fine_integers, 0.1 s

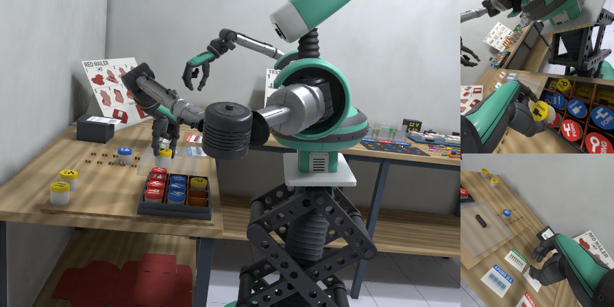R 417 -341 1045, 1 0 -100, 91 41 1, 16, tips 15 31 124, 24 62 125, 6 62 125, -10 40 66, -22 39 59. L 410 150 941, 2 -1 -100, 49 87 0, 25, tips 15 -18 125, 15 -72 126, 6 -44 63, -10 -42 56, -22 -41 51. Camera 169 1317 1298, 5 -96 -28, -99 -9 13
41683,-34070,104452,16961,26324,115,1613,1462,3119,12421,2371,6233,12536,644,6231,12522,-1003,4014,6609,-2163,3881,5947,40975,15032,94061,7980,30187,-137,2511,1524,-1816,12470,1464,-7228,12574,634,-4426,6282,-1007,-4203,5643,-2167,-4138,5138

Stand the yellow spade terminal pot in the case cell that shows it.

41672,-34081,104422,16959,26317,104,1620,1466,3184,12425,2374,6171,12542,644,6148,12520,-1006,4019,6626,-2138,3882,5948,36531,18447,93921,8032,30276,-181,1032,1611,-3106,12270,1617,-5960,12343,635,-4474,6266,-1063,-4249,5598,-2140,-4170,5099
